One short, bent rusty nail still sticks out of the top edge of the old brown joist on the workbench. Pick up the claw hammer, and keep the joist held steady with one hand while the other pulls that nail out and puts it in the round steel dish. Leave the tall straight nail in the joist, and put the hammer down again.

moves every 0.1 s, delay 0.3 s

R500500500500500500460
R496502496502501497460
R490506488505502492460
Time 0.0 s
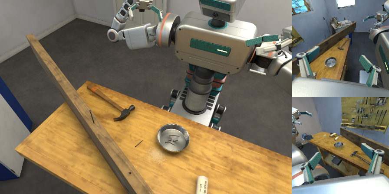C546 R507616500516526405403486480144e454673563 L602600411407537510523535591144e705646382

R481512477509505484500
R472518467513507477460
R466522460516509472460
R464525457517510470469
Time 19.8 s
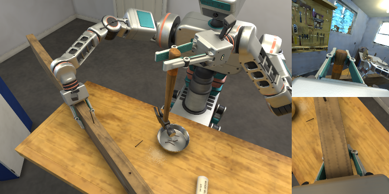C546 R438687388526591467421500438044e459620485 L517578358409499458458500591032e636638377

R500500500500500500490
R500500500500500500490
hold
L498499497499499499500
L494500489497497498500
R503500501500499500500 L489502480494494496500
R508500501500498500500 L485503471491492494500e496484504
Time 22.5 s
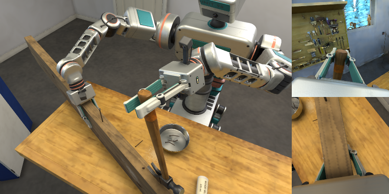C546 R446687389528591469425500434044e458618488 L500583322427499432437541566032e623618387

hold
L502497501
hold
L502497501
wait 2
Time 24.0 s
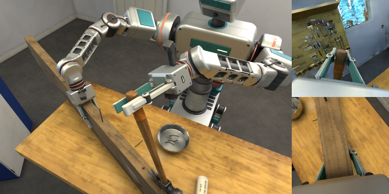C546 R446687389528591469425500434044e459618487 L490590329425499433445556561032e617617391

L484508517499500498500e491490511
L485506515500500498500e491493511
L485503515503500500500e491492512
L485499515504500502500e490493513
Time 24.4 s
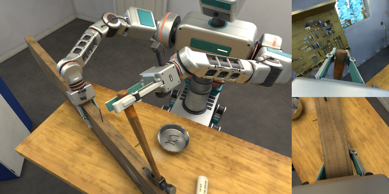C546 R446687389528591469425500434044e459618486 L486593334426499433446560559032e614615394

L486497515505500503500e490492511
Re498504499 L486496514505500503500e491491513
L488498513505500503500e491493512
L491501507e494495509
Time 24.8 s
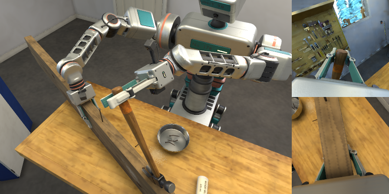C546 R446687389528591469425500434044e458618487 L482593338426500433446558560031e610613397

Le498499504
hold
L497501499
hold
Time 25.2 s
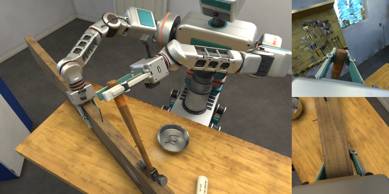C546 R446687389528591469425500434044e459618486 L479593342426500433444555562031e608611400

hold
hold
L502499494499500499500
L506498489497500498500
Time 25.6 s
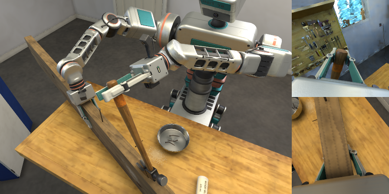C546 R446687389528591469425500434044e459618487 L479593342426501433444555562031e608611401

L510496484495500496500
L512497482494500495500e514494493
L512500482494500495500e515495492
L512502482494500495500e513496491
L511502483494500495500e512499491
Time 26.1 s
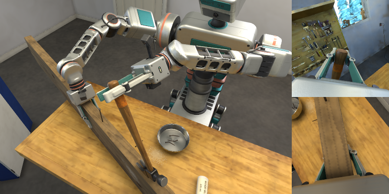C546 R446687389528591469425500434044e459618487 L481592339426500433446558561031e610611399

L510503486495500494500e511498493
L506504490496500495500e508500495
Le505499498
hold
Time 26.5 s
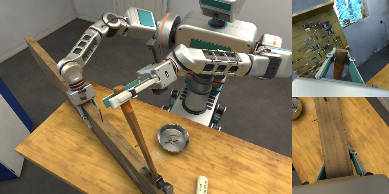C546 R446687389528591469425500434044e459618487 L485592334426500433447562558031e614610396

L499500499497500498500
L499499499
hold
hold
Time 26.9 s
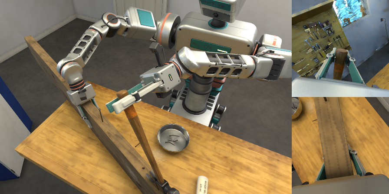C546 R446687389528591469425500434044e459618487 L487593332425500433449563558031e615611395

L496506499499499499500
L494510500500497500500
L491511503501496501500e491503507
L490509505501496501500e490499510
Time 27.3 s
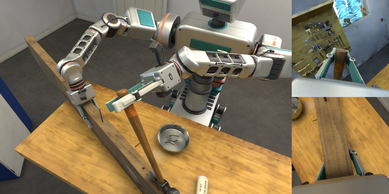C546 R446687389528591469425500434044e459618487 L487593332426500433448564557031e615611395

L490505507501498501500e489497509
L491503507502499501500e492496509
L490502508
L489501509503500501500
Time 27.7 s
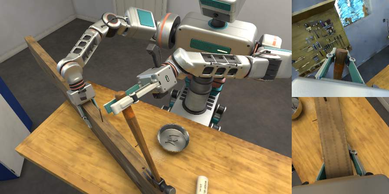C546 R446687389528591469425500434044e459618487 L485595334428499431445561557031e612611397

L488500509503500502500
L488499510503500502500
L489500509503500502500e490507505
L490500508502500502500
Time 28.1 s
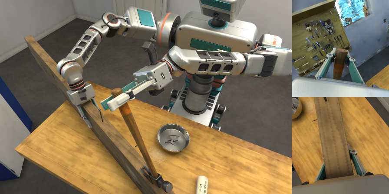C546 R446687389528591469425500434044e459618487 L482595337428500430444560558031e609610400

L492501506
hold
hold
hold
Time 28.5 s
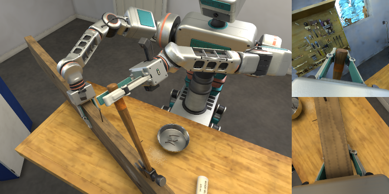C546 R446687389528591469425500434044e458618487 L479595340428500430443557559031e606612401

L502496493504498503500
L508493486507497505500
L513490478509496508500e504495499
L515490475510495508500e505495500
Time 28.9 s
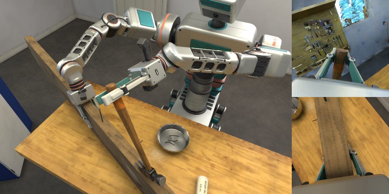C546 R446687389528591469425500434044e458618487 L479595340429500430442557559031e606613402

L516490473509494509500e503494501
R500515498 L516492474509493508500e502495502
L516493475508492508500e500496503
Re500506499 L517493475507492508500e499499502
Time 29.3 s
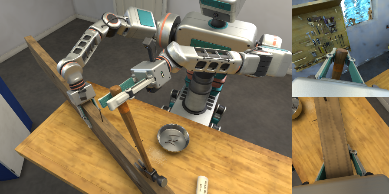C546 R446687389528591469425500434044e459618487 L484591332433501426434544561031e607611401

L517494476507491508500
L517495477506491507500
L517495478506490507500
L517496480505490507500
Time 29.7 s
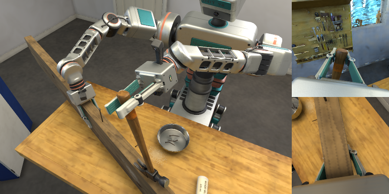C546 R446687389528591469425500434044e459618486 L491589325439501420425532558031e607611401

L517497481505490507500e494503502
Re497509501 L517497483504490507500e495503502
L516498485504490506500e494505503
L514498488503491505500
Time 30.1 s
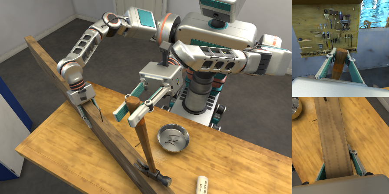C546 R446687389528591469425500434044e459618486 L496588319447501415418523552031e606611402

L510498491503494504500
hold
L506499494
L505499494501498501500
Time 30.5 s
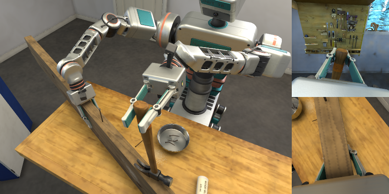C546 R446687389528591469425500434044e459618487 L500588316454501411413517546031e605612403

hold
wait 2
L508499487502499501500
R500516499e498508499 L513499480503499502500e505495498
R499516499e499508500 L518500473504499502500e507494497
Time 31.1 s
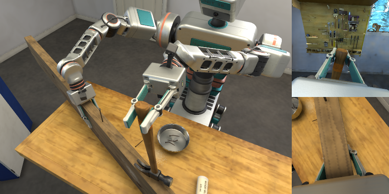C546 R446687389528591469425500434044e459618487 L500588316455501411412516545031e605612403

R499517500 L523500467505499504500
R498517501 L526501462506499505500
R498518501 L529502459506498506500
R498518502 L529503459506498506500e512493491
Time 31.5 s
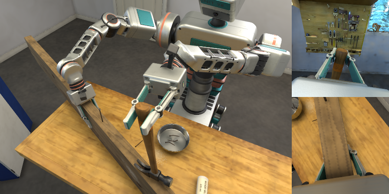C546 R446687389528591469425500434044e459618486 L501587314454503411412514546031e606611403

R497519502 L529505459506498506500e515493491
L528506461506498505500
L527507463506498504500
R497519503 L523507468505497503500
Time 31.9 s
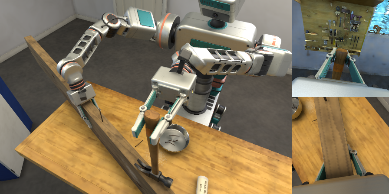C546 R446687389528591469425500434044e459618486 L506587308454504411412507546031e609609400

hold
hold
hold
hold
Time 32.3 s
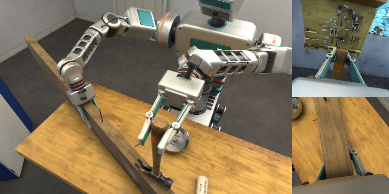C546 R446687389527591469425500434044e459618486 L509587305453506412412503547031e610609400

hold
Le506507489
hold
L520506473
L520506473503498502500e504513490
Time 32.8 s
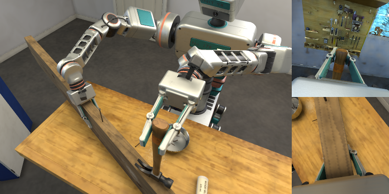C546 R446687389528591469425500434044e459618486 L509587304454506411411502546031e610609400

Le503515490
Re493508506 L519506475e504515489
L515505481501498502500
L510504489500498501500
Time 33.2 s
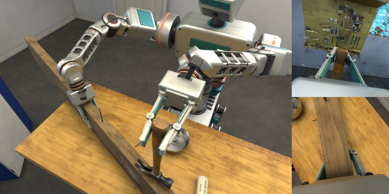C546 R446687389528591469425500434044e459618486 L509587304454506411411502546031e609612399

L504503496498499501500e507498495
Re494508505 L499502502498499500500e505493499
L496502506497498499500e502491503
L495502509497496499500e496491507
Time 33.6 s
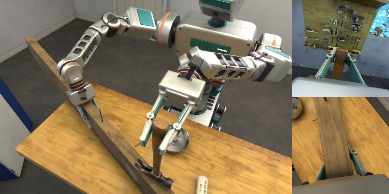C546 R446687389528591469425500434044e459618486 L509587305454505411411502546031e610614397

L495502509498494499500e494494510
L498502507499493500500
R497519502 L500502503500493501500
L501502501500493501500
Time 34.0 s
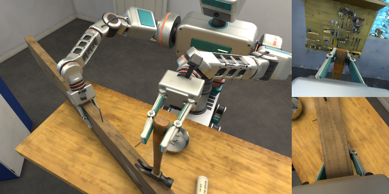C546 R446687389528591469425500434044e459618487 L509587307457501410410504543031e610611399

hold
hold
L498502499501498500500
hold
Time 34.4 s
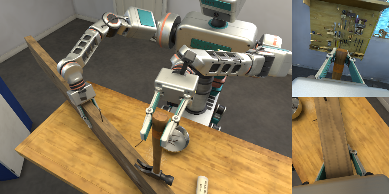C546 R446687389528591469425500434044e459618487 L510587308463500407407504537031e607611401

hold
L499503497
R497519503 L503504491501500501500
L508505483e509498494
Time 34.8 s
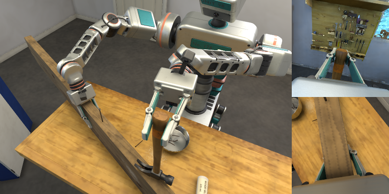C546 R446687389528591469425500434044e459618487 L510587308464501407407504536031e607611402

R496519503 L513506475502501502500e514496491
R496520503 L518508469502501502500e516496488
R495520503500499499500 L522509465504502504500e520496484
R494520502 L526511461506502506500e523497482
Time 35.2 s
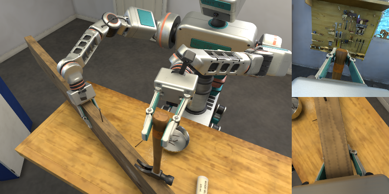C546 R446687389527591469425500434044e459618487 L510587307463501407407503537031e608611401

L533512455509501509500e526498480
R493521502 L540514451511498511500e526498482
L547515451512496513500e531493479
R492521501 L549517456511494514500e537492479
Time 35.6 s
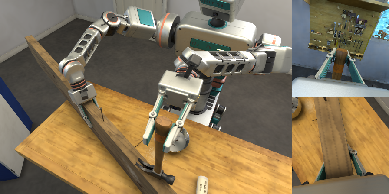C546 R446687389525591467425497434044e458617488 L511587305459502409409499541031e612609399

L551518464509493516500e544490477
L549518472507494516500e548486479
L548519479505494517500e550485482
L545520484504495517500e548487484
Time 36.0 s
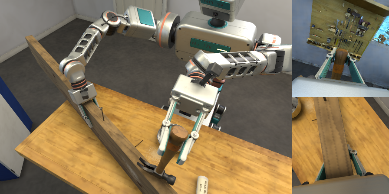C546 R446687389526591467425498434044e458617488 L522588297461505408409481538031e620605395

L543522487504495517500e544488488
L538522490503496516500e539489491
L535523490503496515500e534493492
L527521493502498512500e529498491
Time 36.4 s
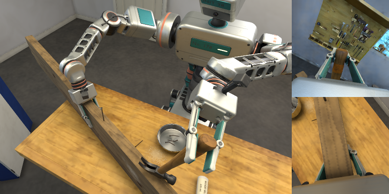C546 R447687389525591467425497434044e458617489 L534590296464501407412466533031e634600391

L515515498501499508500e520500494
L505509502e511501496
Le504500499
L496504499501500500500
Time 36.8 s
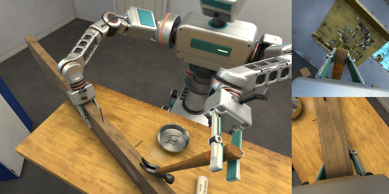C546 R446687389527591469425500434044e459618486 L546596294469498405418451528031e644599389

L496504498
hold
L495499500500501500500
L493489501499502500500
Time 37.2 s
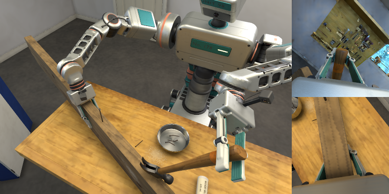C546 R446687389527591469425500434044e459618486 L547597294469497405419449528030e645599388

L490479504497504500500
L486468509496507499500
R496519503 L484467514495511498500
R496517502 L480473519496516498500e514493500
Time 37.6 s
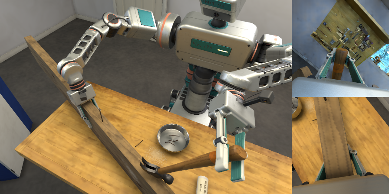C546 R446687389527591469425500434044e459618487 L546596295467497406419450530031e645598389

R497515502 L478482522496518497500
R497513502 L478487523495519495500
R498511502 L477490524494519494500
R498509502 L477492525493520493500
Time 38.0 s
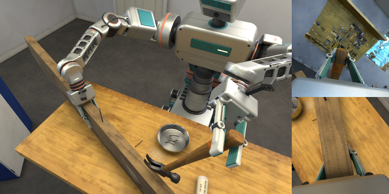C546 R446687389527591469425500434044e459618487 L541586299456493411421456543031e649596389

R499508501500500500500 L478492526493520493500
R499506501 L479493526493520493500
R500504501 L481495530493519493500
R500502501 L485498535492519493500
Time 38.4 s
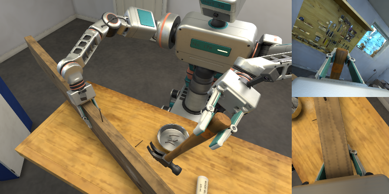C546 R446687389527591469425500434044e459617487 L533582308435492425430468564031e654596388

R501501501 L489504543491518493500
L495510551490518494500e526516488
L499515556489517495500e529526483
L503519559489516496500e530536479
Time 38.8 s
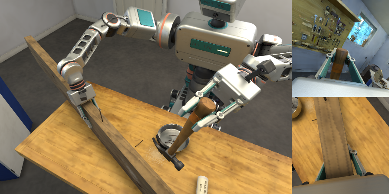C546 R446687389527591469425500434044e459617487 L528581319420493441443480580031e659596388

L504519560489516496500e526538480
L505520561489515496500e524539482
L505520562489516496500e519533486
L505521562488515496500e517529489
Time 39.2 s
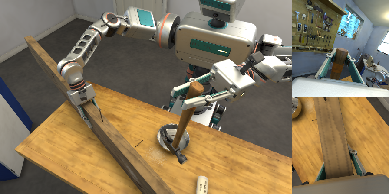C546 R446687389527591469425500434044e459617487 L527585335411492455456493589030e668605383

L505521560488515496500e514521493
L504523559487514495500e512518494
L503525555487513496500e509518495
L502528551486511496500e504524493
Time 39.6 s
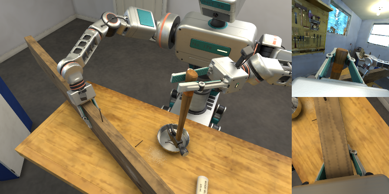C546 R446687389527591469425500434044e459617487 L529591355405492471471506595030e674615379

L501529546486510497500e501528492
L500531541486508497500e496534491
L499531537486507498500e495533492
L499530533487505498500e492534493
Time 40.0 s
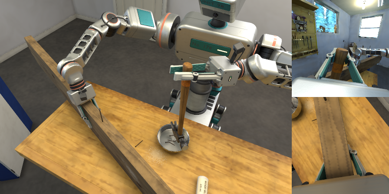C546 R446687389527591469425500434044e459617487 L529599373401493485484520597030e676622377

L499525528488505499500e494533494
L499521523491504499500e493528496
L499514516493503500500e495521497
Le496510499
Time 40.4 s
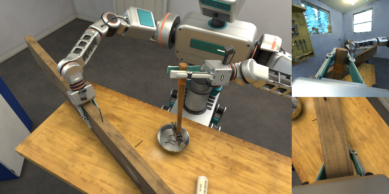C546 R446687389527591469425500434044e459617487 L529609384400494493492534594030e675634374

hold
L500500502497500499500
L501500501497500498500
L501499501
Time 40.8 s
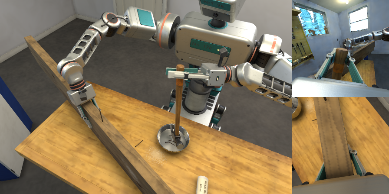C546 R446687389527591469425500434044e459617487 L528614389400493497494539592030e673640373

L501499501497500499500
L500499501
hold
hold
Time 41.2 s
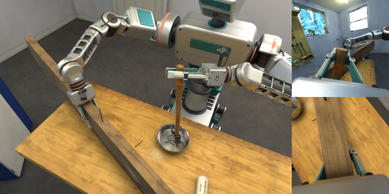C546 R446687389527591469425500434044e459617487 L529614389400495497495540591030e673639373

hold
hold
hold
hold
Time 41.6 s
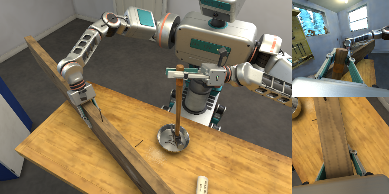C546 R446687389527591469425500434044e459617487 L528614389400494497495541591030e673639373

hold
hold
hold
hold
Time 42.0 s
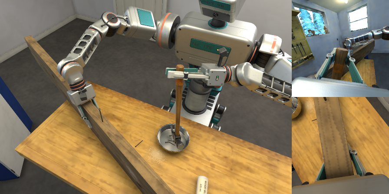C546 R446687389527591469425500434044e459617487 L528614389400495497495541591030e673639373

hold
hold
hold
hold
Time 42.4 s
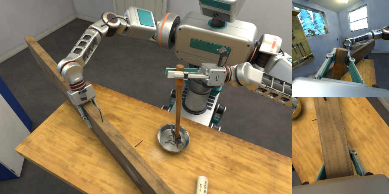C546 R446687389527591469425500434044e459617487 L528614389400495497495541591030e673639373

hold
hold
hold
hold
